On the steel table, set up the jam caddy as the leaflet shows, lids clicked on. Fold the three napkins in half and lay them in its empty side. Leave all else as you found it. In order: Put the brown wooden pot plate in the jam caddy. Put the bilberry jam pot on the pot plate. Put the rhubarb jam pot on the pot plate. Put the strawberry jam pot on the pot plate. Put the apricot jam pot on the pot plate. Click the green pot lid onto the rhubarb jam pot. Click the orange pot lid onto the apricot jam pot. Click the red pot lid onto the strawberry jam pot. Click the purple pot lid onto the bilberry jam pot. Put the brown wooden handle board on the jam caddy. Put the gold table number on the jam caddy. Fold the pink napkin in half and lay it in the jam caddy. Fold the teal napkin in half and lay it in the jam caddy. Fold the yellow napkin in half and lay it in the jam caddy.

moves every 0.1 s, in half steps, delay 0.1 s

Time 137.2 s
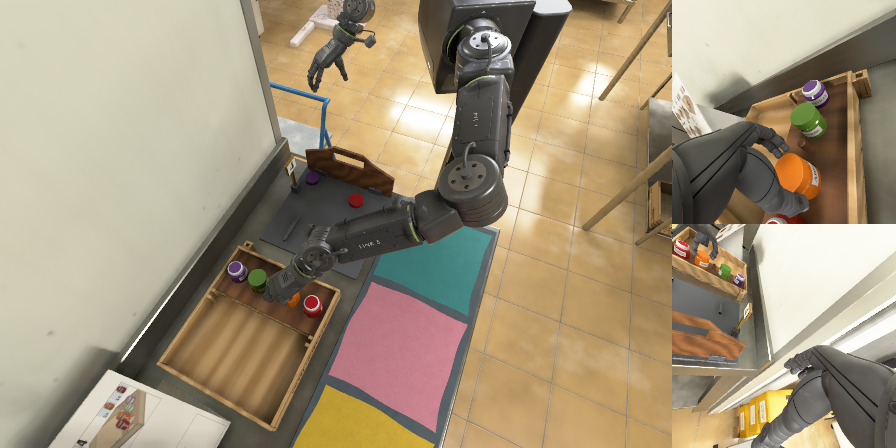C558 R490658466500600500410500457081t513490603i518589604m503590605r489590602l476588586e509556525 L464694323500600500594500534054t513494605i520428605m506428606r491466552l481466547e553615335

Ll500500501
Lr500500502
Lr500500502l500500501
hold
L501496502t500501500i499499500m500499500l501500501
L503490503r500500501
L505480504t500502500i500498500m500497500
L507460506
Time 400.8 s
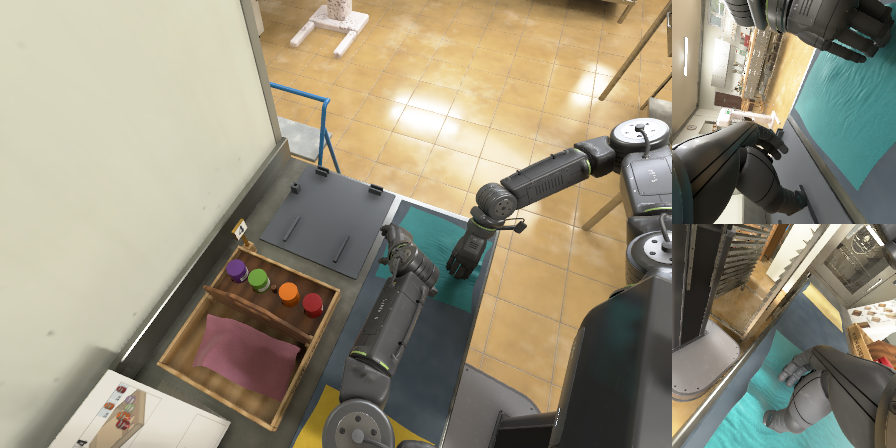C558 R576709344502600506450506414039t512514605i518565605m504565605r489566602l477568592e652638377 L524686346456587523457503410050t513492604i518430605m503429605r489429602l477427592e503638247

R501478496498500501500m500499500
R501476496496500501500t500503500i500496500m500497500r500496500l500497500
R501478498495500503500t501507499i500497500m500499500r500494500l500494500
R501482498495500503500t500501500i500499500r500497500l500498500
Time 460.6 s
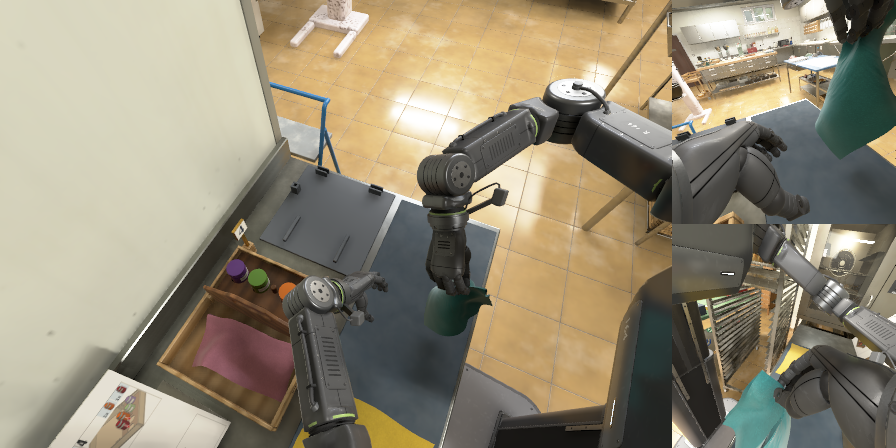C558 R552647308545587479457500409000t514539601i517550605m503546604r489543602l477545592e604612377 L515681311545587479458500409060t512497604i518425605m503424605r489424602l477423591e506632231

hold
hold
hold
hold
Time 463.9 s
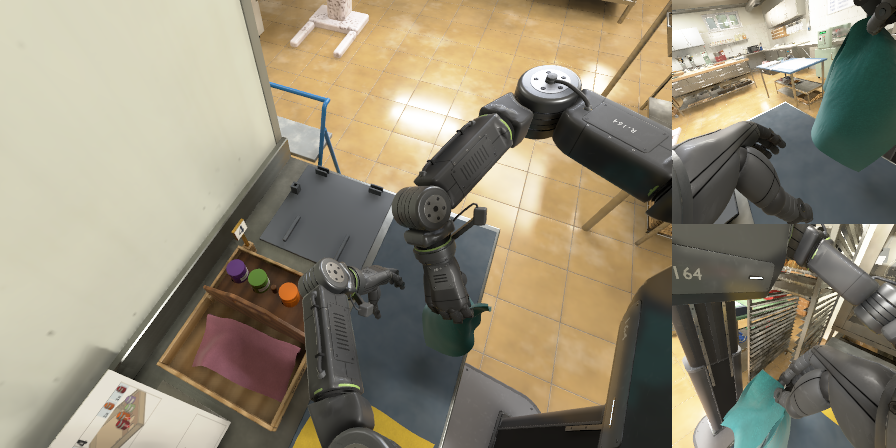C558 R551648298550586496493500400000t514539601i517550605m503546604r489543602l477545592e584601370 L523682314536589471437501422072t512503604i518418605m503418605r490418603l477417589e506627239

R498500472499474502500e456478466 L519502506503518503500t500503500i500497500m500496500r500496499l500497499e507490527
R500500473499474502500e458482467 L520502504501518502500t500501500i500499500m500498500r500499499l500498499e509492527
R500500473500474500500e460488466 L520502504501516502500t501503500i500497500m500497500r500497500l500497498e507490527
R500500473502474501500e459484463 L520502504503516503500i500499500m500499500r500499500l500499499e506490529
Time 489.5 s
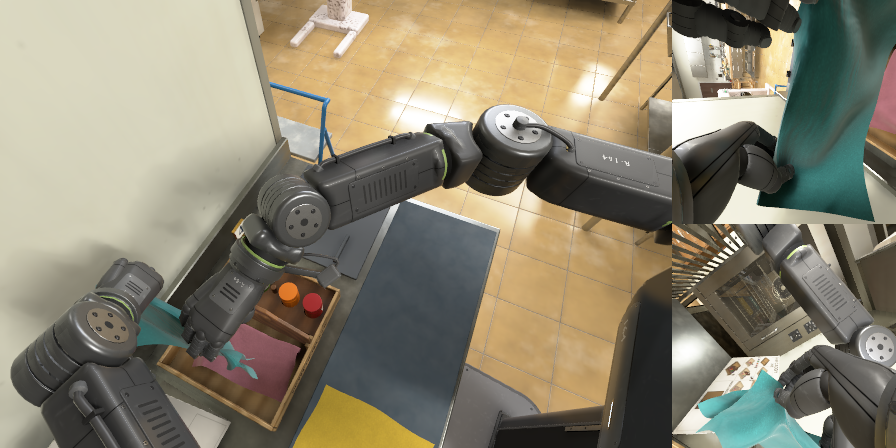C558 R457611275459589481455462419000t514539601i517550605m504546604r489543602l477545592e553588330 L420616292432573513462481409000t514461602i518451605m503452604r490455602l477454592e496587219

R499496498 L496496499499498502500
L502498501
hold
R507498498
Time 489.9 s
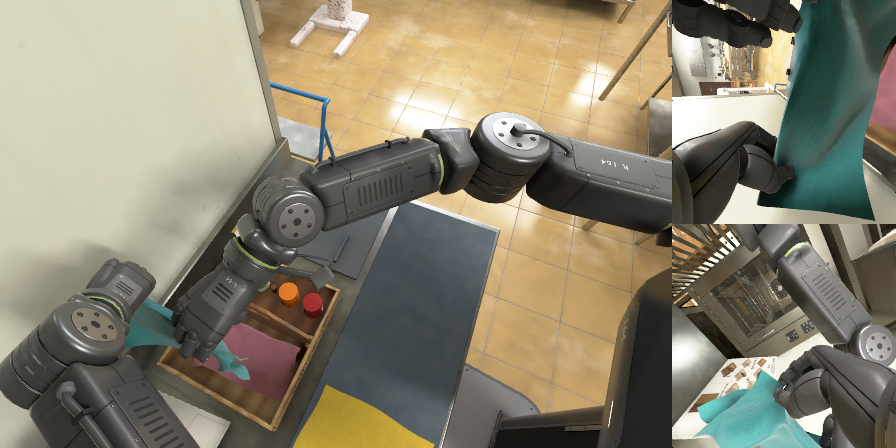C558 R456611274458589480455460420000t514539601i517550605m504546604r489543602l477545592e553589329 L419616291432572512463481409000t514461602i518451605m503452604r490455602l477454592e496587220

hold
hold
hold
hold
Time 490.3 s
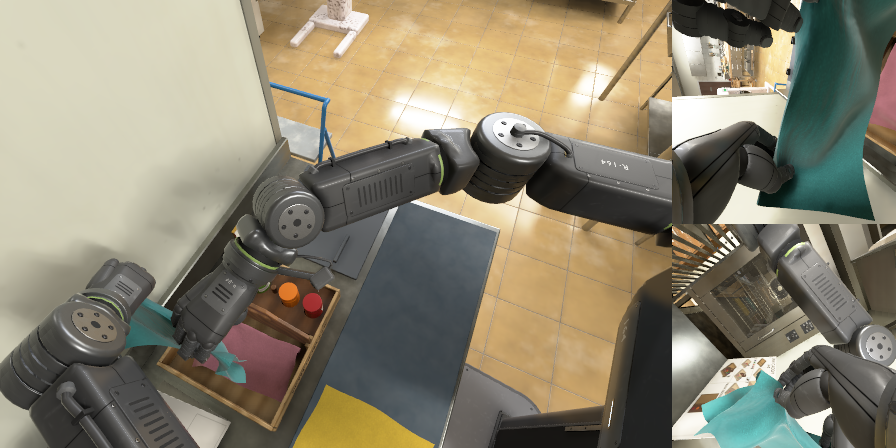C558 R456611274458588480455460420000t514539601i517550605m504546604r489543602l477545592e553589329 L419616291432572512463481409000t514461602i518451605m503452604r490455602l477454592e496587220

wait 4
R506504500e498506493 L506506502e501508511
R506516500e498516493 L506516502e501518511
R509528498e498530493 L506528502e499530510
R509540498e497544495 L506540502e501544511
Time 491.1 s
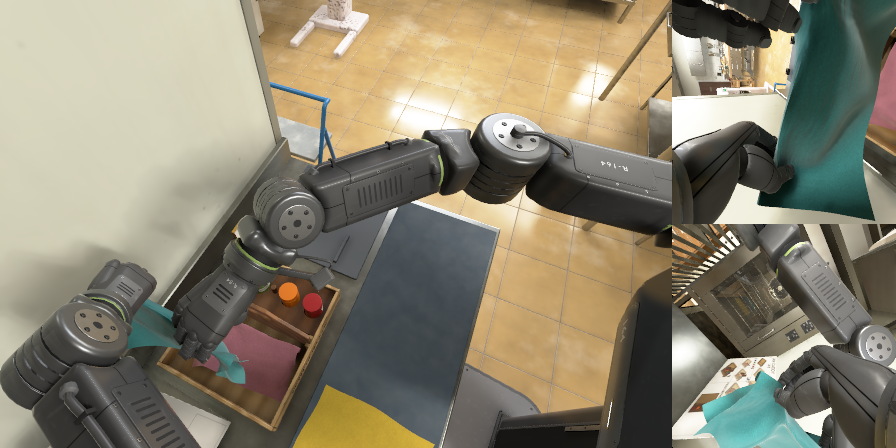C558 R456613274458588480455460420000t514539601i517550605m504546604r489543602l477545592e553591329 L419618291432572512463481409000t514461602i518451605m503452604r490455602l477454592e496589220

R506550500e497556495 L504552501e501556511
R506560500e497564495 L504562501e499564510
R506566500e497566495 L504568501e500568508
R507566498e497566495 L506566502e500566508
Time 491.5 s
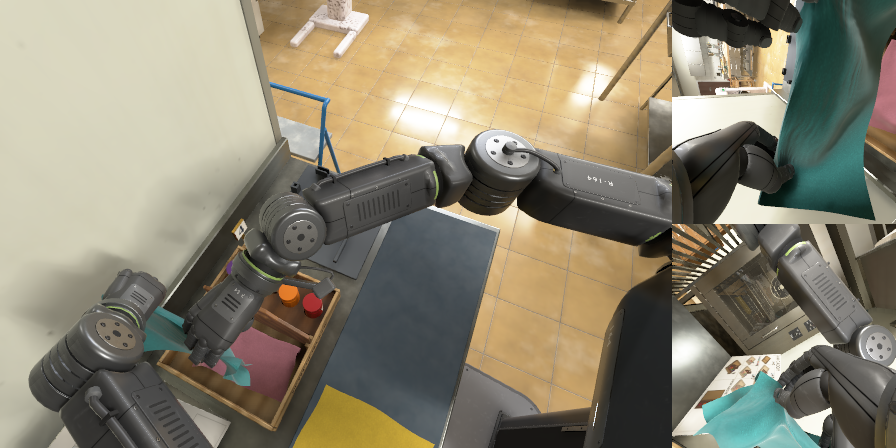C558 R456622274458588480455460420000t514539601i517550605m504546604r489543602l477545592e553600329 L419627291432572512463481409000t514461602i518451605m503452604r490455602l477454592e496598220

R509564498e497564495 L506564500e500564508
R509558498e497562495 L506558500e500562508
R508556500e497562495 L506556502e499562510
R506554500e498560493 L506556502e501560511
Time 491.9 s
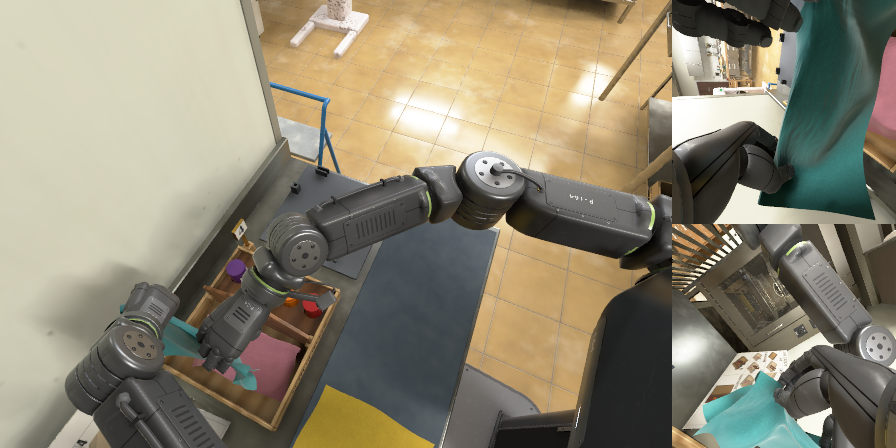C558 R456633274458588480455460420000t514539601i517550605m504546604r489543602l477545592e553611329 L419638291432572512463481409000t514461602i518451605m503452604r490455602l477454592e496609219

R506554500e498560493 L506556502e501560511
R506554500e498558493 L506556502e501560511
R506554500e497558495 L506556502e501560511
R506556500e497560495 L506558502e501562511
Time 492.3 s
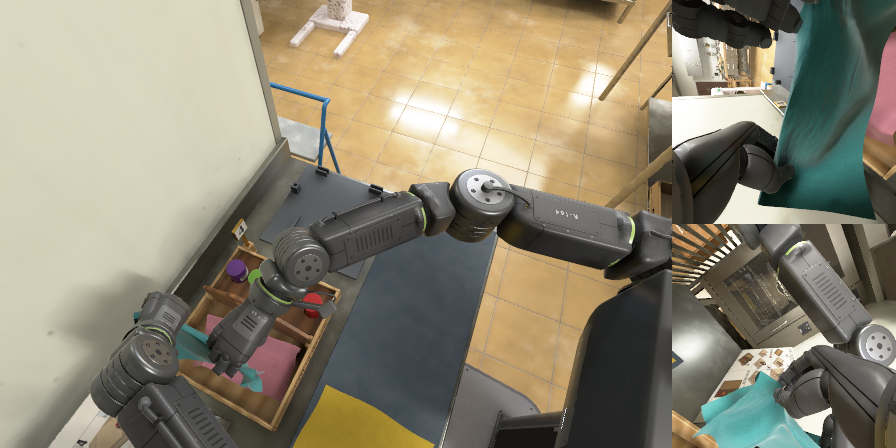C558 R456643274458588480455460420000t514539601i517550605m504546604r489543602l477545592e553620329 L419647291432572512463481409000t514461602i518451605m503452604r490455602l477454592e496618220

R509558498e497562495 L504558501e501562511
R509558498e497564495 L504558501e499562510
R506556500e497562495 L504556501e501562511
R506556500e498560493 L506556502e499560510
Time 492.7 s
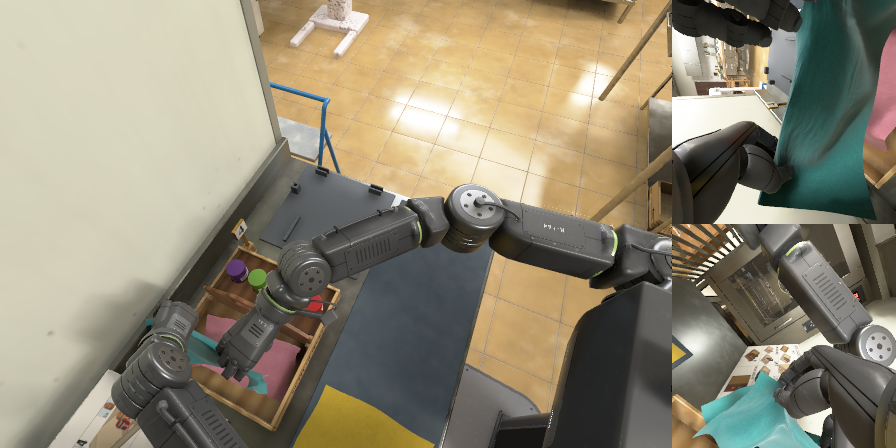C558 R456653274458588480455460420000t514539601i517550605m504547604r489543602l477545592e553631329 L419657291432572512463481409000t514461602i518451605m503452604r490455602l477454592e496629220

R506554500e498560493 L506556502e499560510
R507554498e498558493 L506554502e501560511
R507548498e498556493 L506550502e501558511
R506538500e498548493 L506540502e501550513
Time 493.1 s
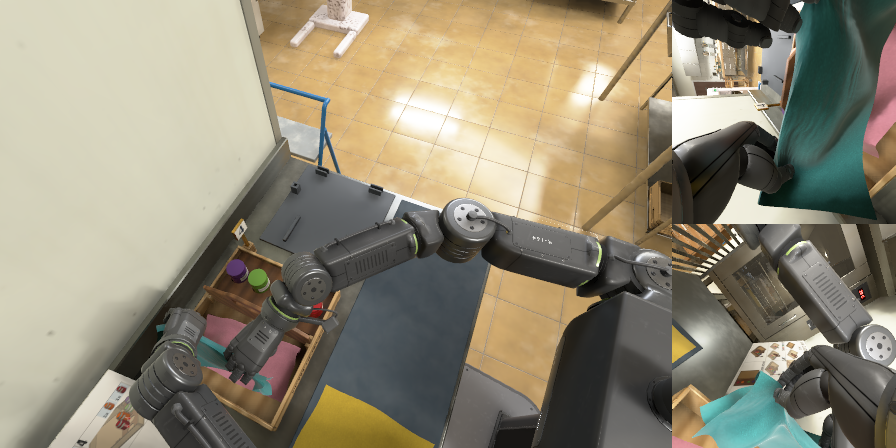C558 R456662274458588480455460420000t514539601i517550605m504546604r489543602l477545592e553640329 L419667291432572512463481409000t514461602i518451605m503452604r490455602l477454592e496638220

R506526500e498536493 L504528501e501536511
R506514500
hold
hold
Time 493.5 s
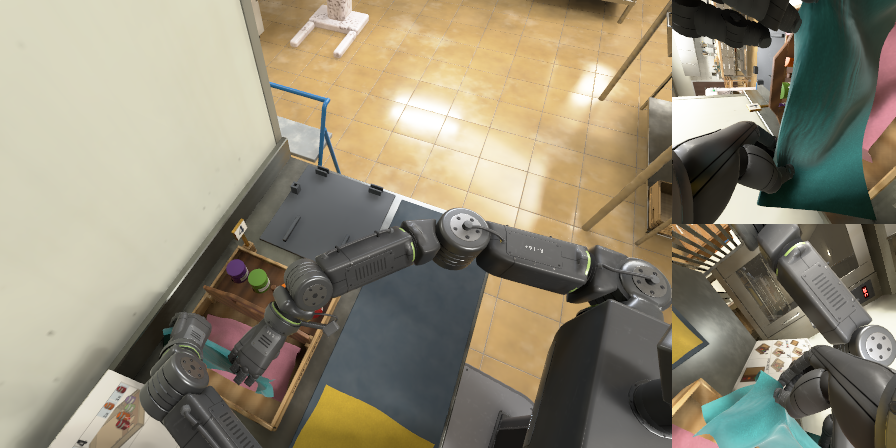C558 R456667274458588480455460420000t514539601i517550605m504546604r489543602l477545592e553644329 L419672291432572512463481409000t514461602i518451605m503452604r490455602l477454592e496642220

hold
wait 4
R507502496 L506502500502500499500
R506506493 L506506500505500497500
R505510491 L504512499508500494500
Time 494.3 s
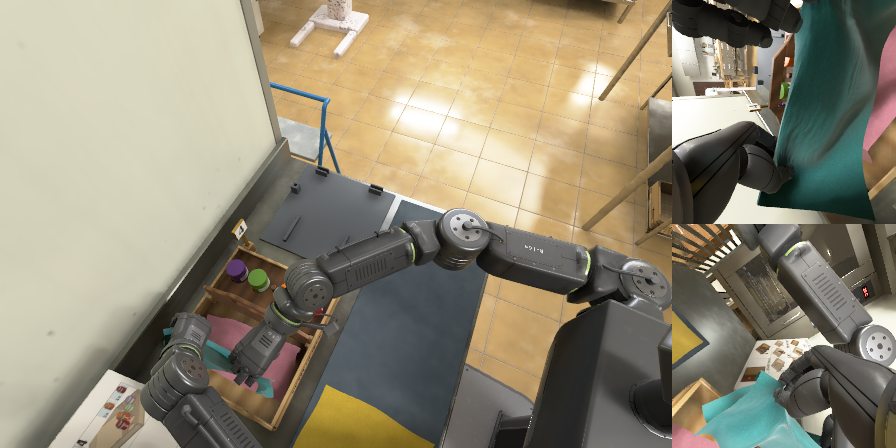C558 R456667274458588480455460420000t514539601i517550605m504546604r489543602l477545592e553645329 L419672291432572513463481409000t514461602i518451605m503452604r490455602l477454592e496643220

R503514488502500501500 L504514499510500493500
R501516488 L504518499511498491500
R502518486 L504520499513498489500
R502520486 L504520499513498489500
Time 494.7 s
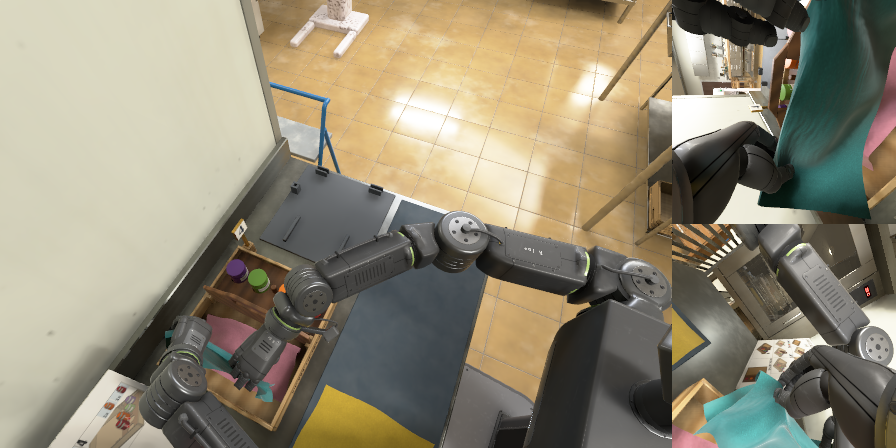C558 R456670272458589481455461420000t514539601i517550605m504546604r489543602l477545592e552646327 L419674291436575517462488408000t514461602i518451605m503452604r490455602l477454592e496645219

R502520486 L505522497513500489500
R503522484501500502500 L505522497515500490500
R503522484m500497499 L505524497516500488500
R503526484499500502500 L503526497515500490500
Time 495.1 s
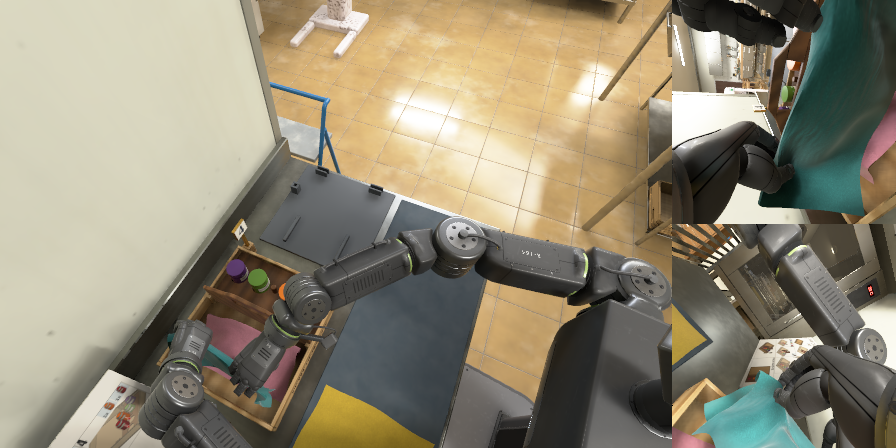C558 R455673270457588481455461420000t514539601i517550605m504546604r489543602l477545592e552648325 L420678291441577523462499407000t514461602i518451605m503452604r490455602l477454592e496649218

R502526486499500502500 L505528497513500489500
R501526488499500504500 L505526497513498491500
R503522488 L504522499510498493500
R503518490 L504516499510500495500
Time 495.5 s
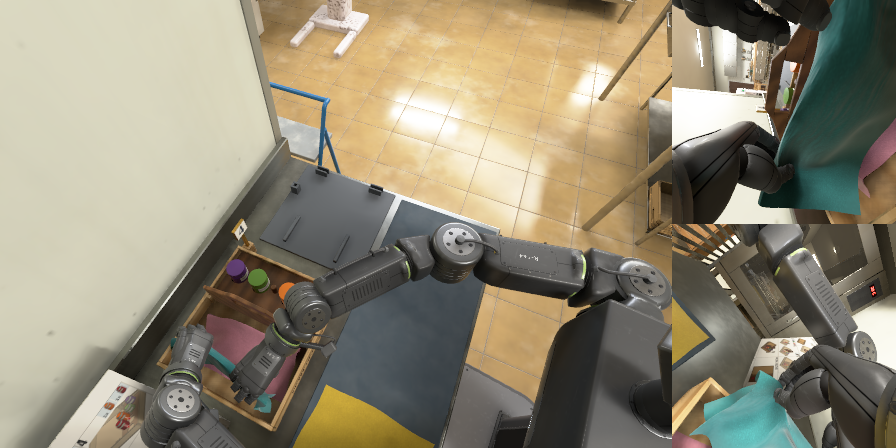C558 R454678268456588481455460420000t514539601i517550605m503546604r489543602l477545592e551651324 L420683290445578529463508408000t514461602i518451605m503452604r490455602l477454592e495653217

R504512493 L504512501
hold
L506504502
hold
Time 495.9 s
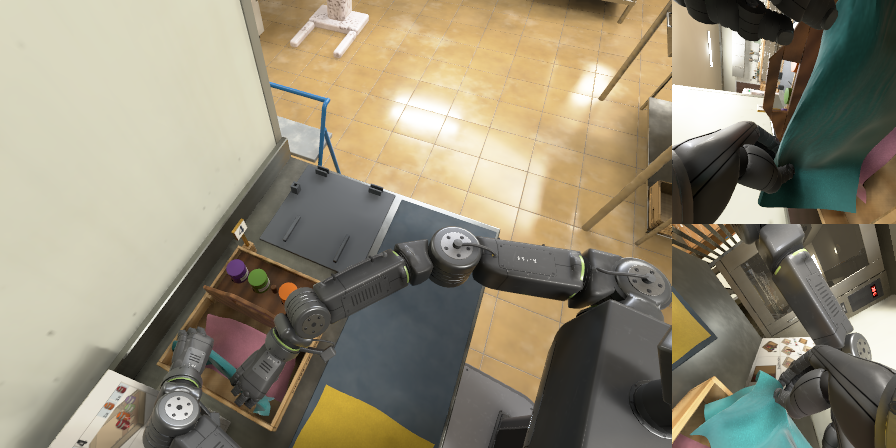C558 R454680267455587481456459420000t514539601i517550605m503546604r489543602l477545592e551652323 L419685290447578532463512408000t514461602i518451605m503452604r490455602l477454592e495655217

hold
hold
hold
R504500495 L502500499
R503502490498500501500 L502500494498500499500
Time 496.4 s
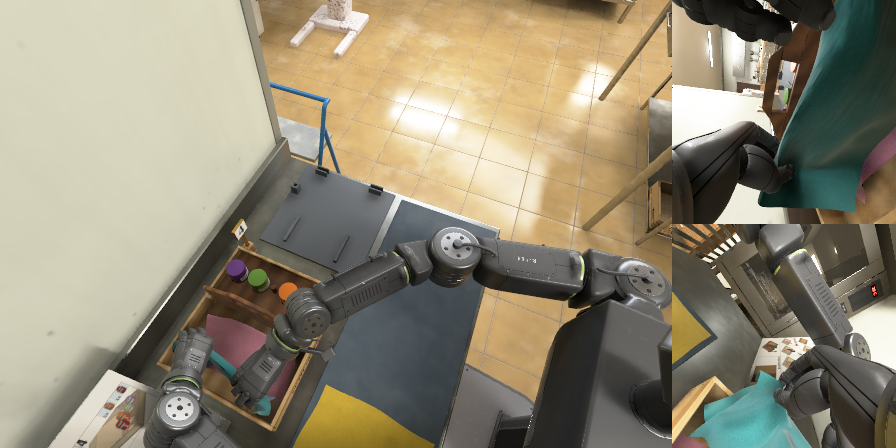C558 R454680267455587481456459420000t514539601i517550605m503546604r489543602l477545592e551652323 L419685290447578532463512408000t514461602i518451605m503452604r490455602l477454592e495655217

R500504485 L499502489496500501500
R500508485500502500500 L499506487
R506514493506502500500 L502514494
R511518505513502499500 L504518501500498500500
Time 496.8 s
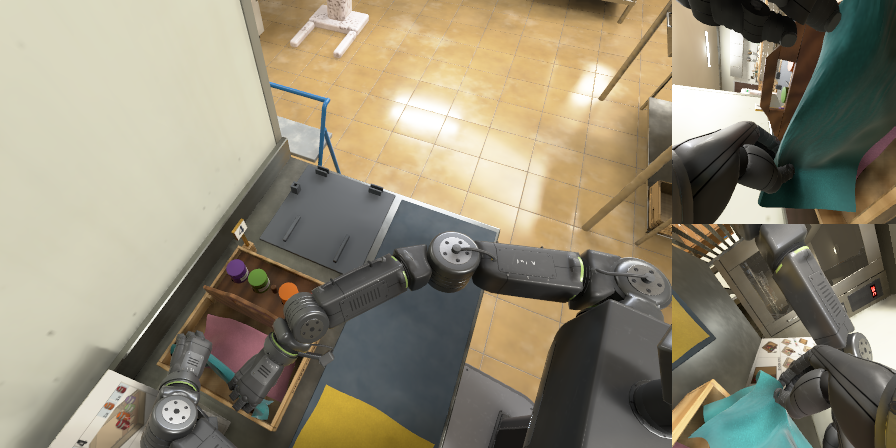C558 R453682265455587481455460420000t514539601i517550605m503546604r489543602l477545592e550653321 L418686288447579531462511408000t514461602i518451605m503452604r490455602l477454592e495655217

R515516515515500498500 L507518510502498501500
R515514519518500497500 L508516515
R516512517518500495500 L510514515504500501500
R516510517520502495500 L511512513
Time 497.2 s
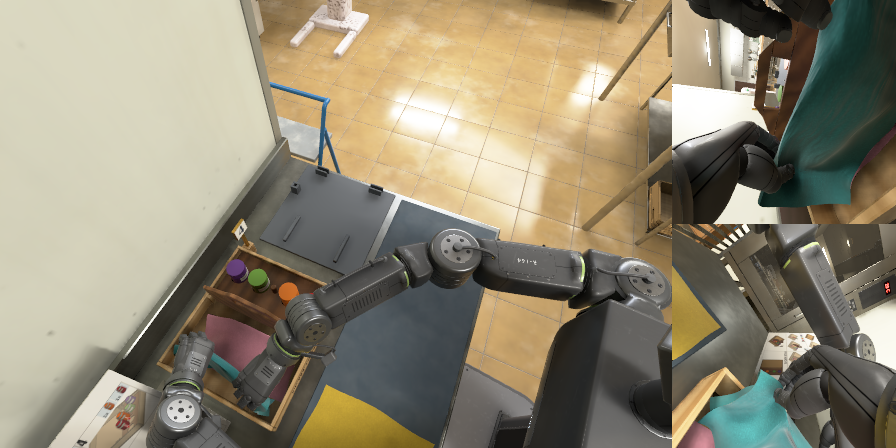C558 R454685268456589490454468417000t514539601i517550605m503546605r489543602l477545592e551651323 L419689289446578532463512408000t514461602i518451605m503452604r490455602l477454592e496657217

R516510517520502495500 L511512513504500501500
R515510519520502495500 L511512513
R515512519518500495500 L511512513
R516510517518500495500 L509512513501500502500
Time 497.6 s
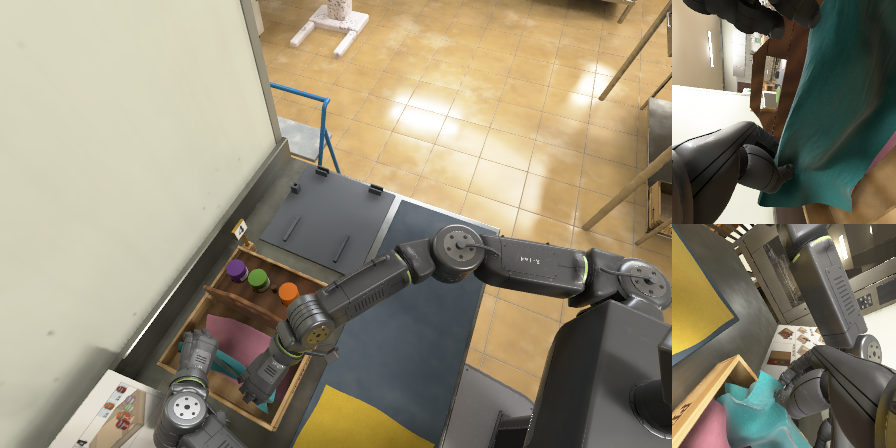C558 R456687271458591500453478415000t514539601i517550605m503546605r489543602l477545592e551648323 L420691291446578533463513408000t514461602i518451605m503452604r490455602l477454592e496659217

R514512517519500493500 L509510513
R514512517521500493500e498500491 L509510511504500501500
R514512517520500495500e496504493 L509510511
R514514517520500495500e496504493 L509512511
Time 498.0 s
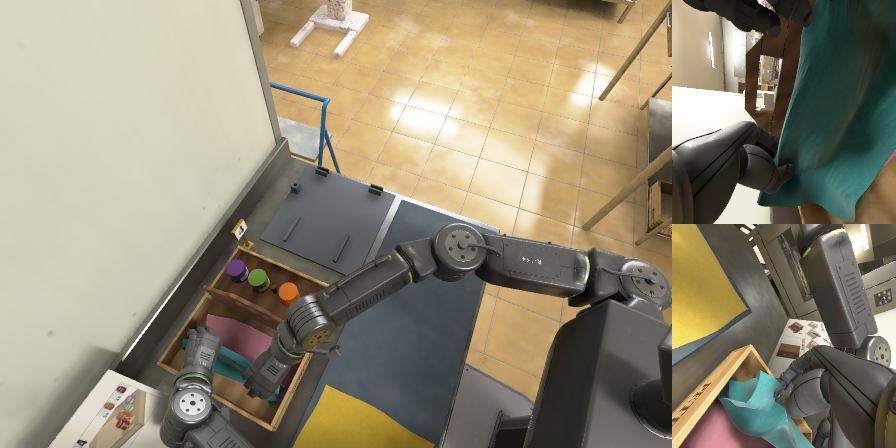C558 R457689274461592510452490413000t514539601i517550605m503546605r489543602l477545592e551647323 L420693293446577534463514408000t514461602i518451605m503452604r490455602l477454592e496660217

R514514517520500495500e498504493 L511512513502500501500
R514514517518500495500e498504493 L511512513
R514516517518500495500e498506493 L511514512501498502500
R514516517520500495500e500506494 L509512511
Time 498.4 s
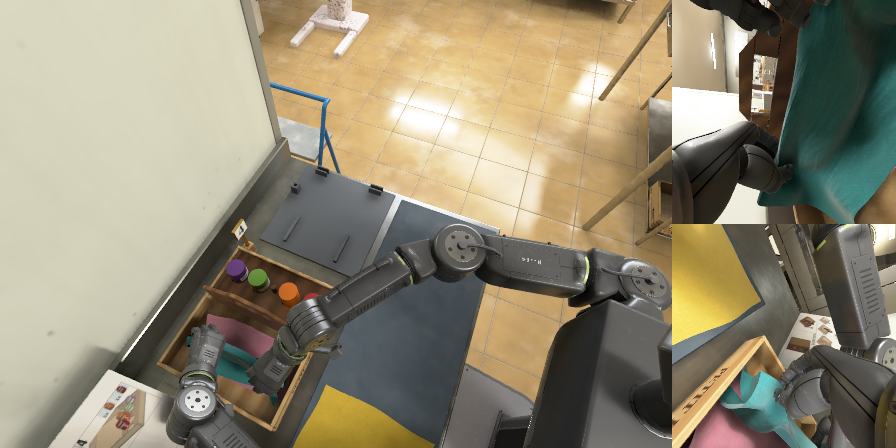C558 R459692278464591520452500412000t514539601i517550605m503547605r489543602l477545592e551647323 L421696295445576535463515408000t514461602i518451605m503452604r490455602l477454592e496662218

R514518517520500495500e500508494 L509512511504500501500
R514518517520500497500e497510495 L511512513504500501500
R514518517520500497500e497512495 L511514513
R514518517520500497500 L511514513
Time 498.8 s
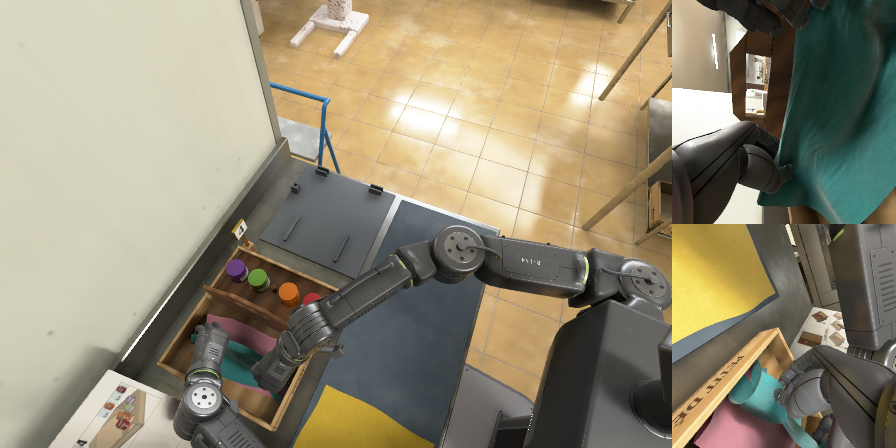C558 R460695280466589529452510413000t514539601i517550605m503547605r489543602l477545592e551648323 L422698297445575536463516409000t514461602i518451605m503452604r490455602l477454592e496663218

R513520518520500495500 L509514513502500501500
R513522518520500495500 L509512513
R513522518520498495500e496516491 L511514513504500501500
R516520517518498495500e499518496 L511514513
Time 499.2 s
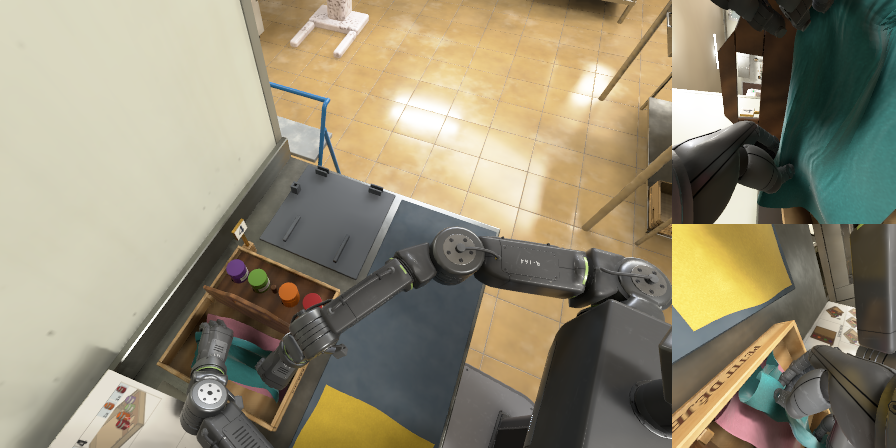C558 R462699284468586540453522415000t514539601i517550605m503547605r489543602l477545592e551649322 L423701299445575537463517409000t514461602i518451605m503452604r490455602l477454592e497665219

R514518517518498497500e497518495 L509512511503500503500
R513516514515500498500e497514495 L508508509
R509512511511500497500e498514493 L508506507
R508508507507500498500e497512495 L507504506
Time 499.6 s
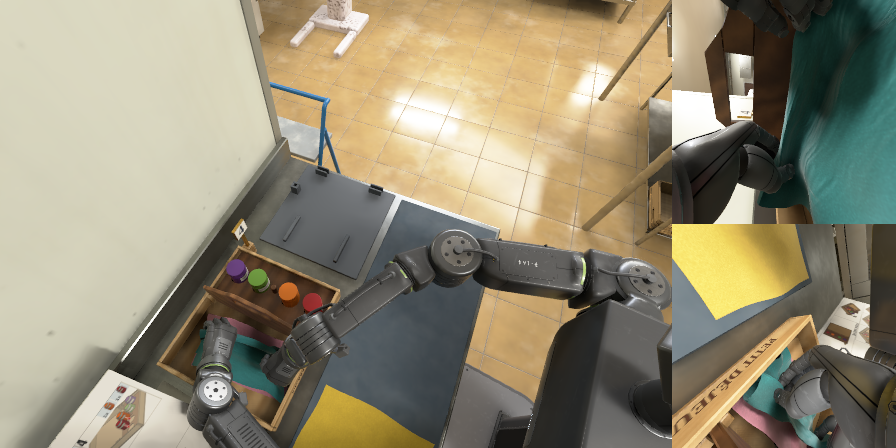C558 R463702287469582548454531417000t514539601i517550605m503547605r489543602l477545592e551652322 L424703301444574538463518409000t514461602i518451605m503452604r490455602l477454592e497667219

R507504504504500499500e499510496
Re499508496 Le501498511
hold
hold
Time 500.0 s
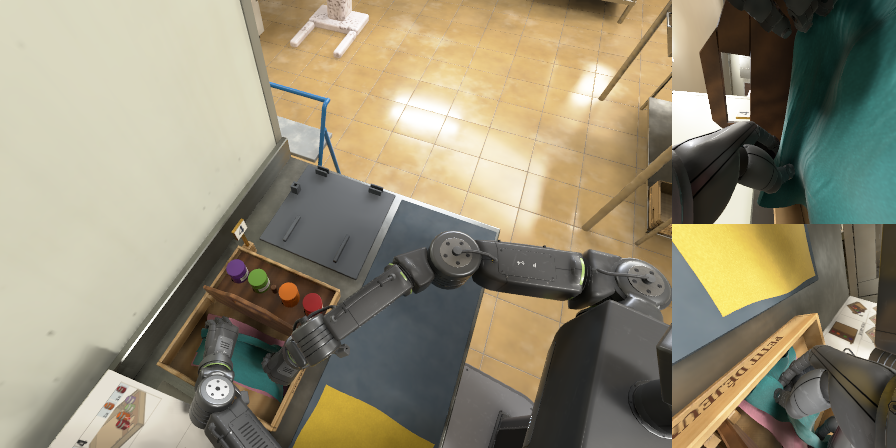C558 R464703288469581549454533417000t514539601i517550605m503547605r489543602l477545592e551653322 L424703302444574538463518409000t514461602i518451605m503452604r490455602l477454592e497667219

L504498499
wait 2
L506498502502500499500
R506498502501500498500 L505500504505500497500
R506500502502500499500 L507500506507500496500
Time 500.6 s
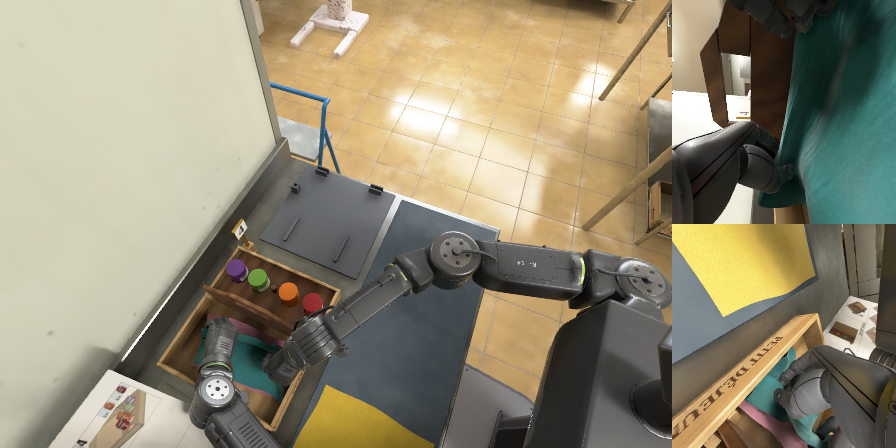C558 R464703287470582549454533417000t514539601i517550605m503547605r489543602l477545592e551653322 L425703302444574538463519409000t514461602i518451605m503452604r490455602l477454592e497667219

R506500502504500499500 L508502509509500496500
R506500502504500499500 L508500509511500497500
L508500509509500496500
R505498504502500499500 L508500507507500496500
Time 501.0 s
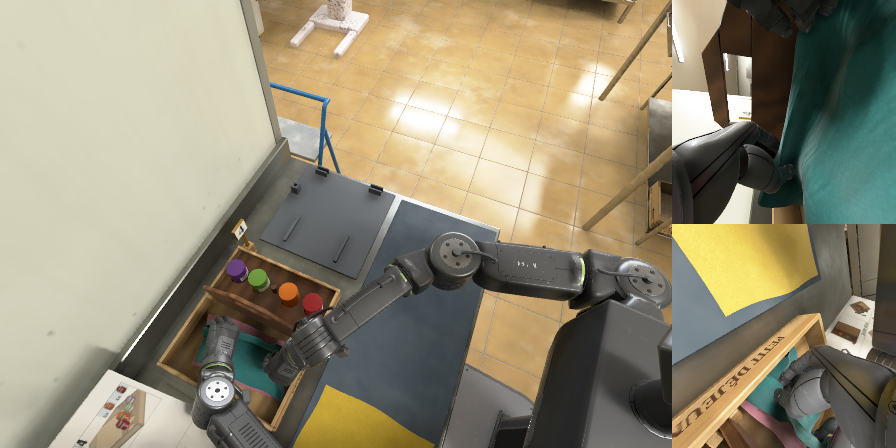C558 R464703288470581551455535418000t514539601i517550605m503547605r489543602l477545592e550653321 L425704303446573542463525410000t514461602i518451605m503452604r490455602l477454592e497669220

L507500504505500497500
L505498504504500499500
R504500501
hold
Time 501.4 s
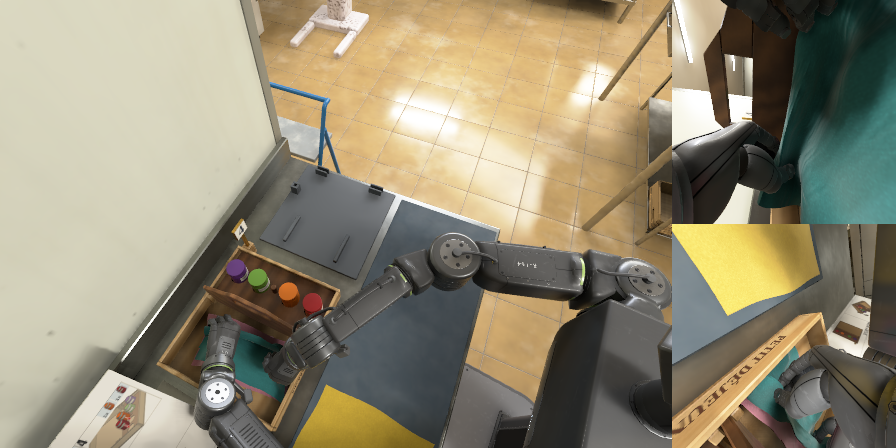C558 R464703288471581552455536418000t514539601i517550605m503547605r489543602l477545592e550653321 L426704304447572545464528411000t514461602i518451605m503452604r490455602l477454592e498670220

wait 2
Lt500491496
Rt500503499i500492498m500499499r500503500l500502500 Lt500496498i499507498m500501500r499498500l500498500
Rt499494502i501498499m500503500r500507500l500506500 Lt499506501i500501499m500498500r499494500l500494500
Rt499488503i501502500m500505500r500509500l500506500 Lt498512503i500497500m500495501r500492500
